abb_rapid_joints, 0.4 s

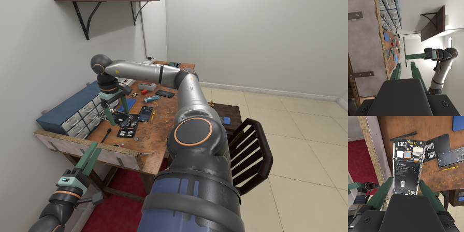R joints 70 79 -60 97 -92 101 -150, 397 -458 200, 1 0 -100, -23 -97 0, 73. L joints 56 -1 -89 79 -115 -6 -99, 397 -294 192, 18 -98 1, -1 1 100, 26. Torso joints 322. Camera 60 -82 591, 18 -74 -65, -97 -24 0
T_ROB_R: MoveAbsJ [70.5,79.3,-60.0,96.8,-92.4,100.7,-150.4], vmax, fine, tool0;
T_ROB_R: g_MoveTo 73.4;
T_ROB_L: MoveAbsJ [56.3,-1.0,-89.0,78.6,-114.6,-5.7,-99.3], vmax, fine, tool0;
T_ROB_L: g_MoveTo 26.0;
Set_torso [321.8];

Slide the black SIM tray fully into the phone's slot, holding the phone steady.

T_ROB_R: MoveAbsJ [62.9,92.9,-63.5,97.1,-88.9,88.9,-136.5], vmax, fine, tool0;
T_ROB_R: g_MoveTo 63.7;
T_ROB_L: MoveAbsJ [50.9,0.5,-81.9,83.5,-116.4,1.7,-103.6], vmax, fine, tool0;
